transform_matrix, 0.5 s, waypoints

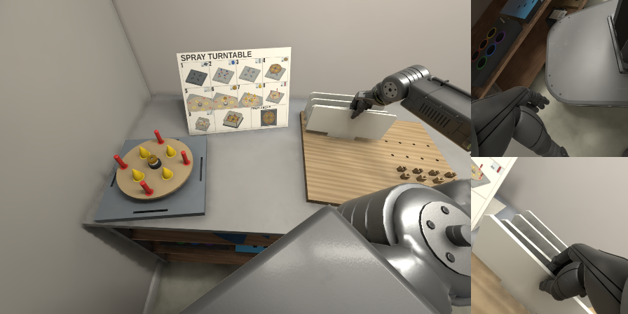R 334 -668 955, 0 0 -100, 76 -65 1, 0, tips 13 33 104, 19 46 105, 5 45 106, -8 34 51, -17 33 46. L 110 257 432, -30 35 -89, -57 68 47, 81, tips 13 10 103, 18 -89 104, 3 -90 105, -11 -90 102, -24 -88 86. Base. Head -32 52. Camera 115 -42 1377, 52 -33 -79, -53 -85 0
right matrix: 0.654 0.756 0.005 0.334 0.756 -0.654 -0.002 -0.668 0.002 0.005 -1.000 0.955; gripper: 0.000; thumb: 0.013 0.033 0.104; index: 0.019 0.046 0.105; middle: 0.005 0.045 0.106; ring: -0.008 0.034 0.051; little: -0.017 0.033 0.046
left matrix: -0.763 -0.571 -0.302 0.110 -0.646 0.676 0.354 0.257 0.002 0.465 -0.885 0.432; gripper: 0.081; thumb: 0.013 0.010 0.103; index: 0.018 -0.089 0.104; middle: 0.003 -0.090 0.105; ring: -0.011 -0.090 0.102; little: -0.024 -0.088 0.086
base: 0.000 0.000 0.000
head: -0.562 0.903

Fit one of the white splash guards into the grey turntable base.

right matrix: 0.342 0.940 0.004 0.365 0.940 -0.342 -0.006 -0.560 -0.004 0.006 -1.000 0.978; thumb: 0.019 0.070 0.080; index: 0.016 0.027 0.095; middle: 0.003 0.024 0.092; ring: -0.008 0.034 0.048; little: -0.018 0.034 0.044
left matrix: -0.763 -0.571 -0.302 0.110 -0.646 0.677 0.353 0.257 0.003 0.464 -0.886 0.432
